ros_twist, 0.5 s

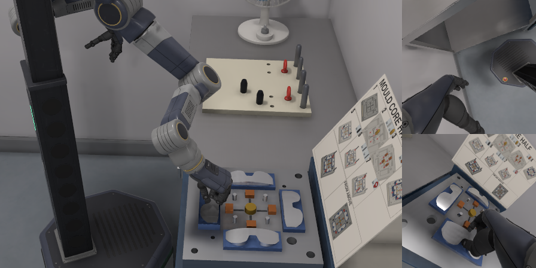R 186 -612 84, -4 1 -100, 91 -41 -4, 7, tips 16 33 124, 15 64 125, 6 45 63, -10 42 56, -22 42 51. L 116 256 63, -67 14 -73, -75 -9 66, 96, tips 15 12 123, 21 -106 124, 4 -106 125, -13 -107 122, -28 -104 102. Base. Camera -244 -1524 1087, 31 72 -62, 92 -39 1

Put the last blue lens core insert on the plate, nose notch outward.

right_twist: {linear: {x: 0.000, y: 0.000, z: -0.013}, angular: {x: 0.00, y: 0.00, z: 0.00}}
right_gripper: {position: 0.000}
right_thumb: {thumb_x: 0.000, thumb_y: 0.000, thumb_z: 0.000}
right_index: {index_x: 0.000, index_y: 0.000, index_z: 0.000}
right_middle: {middle_x: 0.000, middle_y: 0.000, middle_z: 0.000}
right_ring: {ring_x: 0.000, ring_y: 0.000, ring_z: 0.000}
right_little: {little_x: 0.000, little_y: 0.000, little_z: 0.000}
left_twist: {linear: {x: 0.000, y: 0.000, z: 0.000}, angular: {x: 0.00, y: 0.00, z: 0.00}}
left_gripper: {position: 0.096}
left_thumb: {thumb_x: 0.000, thumb_y: 0.000, thumb_z: 0.000}
left_index: {index_x: 0.000, index_y: 0.000, index_z: 0.000}
left_middle: {middle_x: 0.000, middle_y: 0.000, middle_z: 0.000}
left_ring: {ring_x: 0.000, ring_y: 0.000, ring_z: 0.000}
left_little: {little_x: 0.000, little_y: 0.000, little_z: 0.000}
cmd_vel: {linear: {x: 0.000, y: 0.000}, angular: {z: 0.000}}
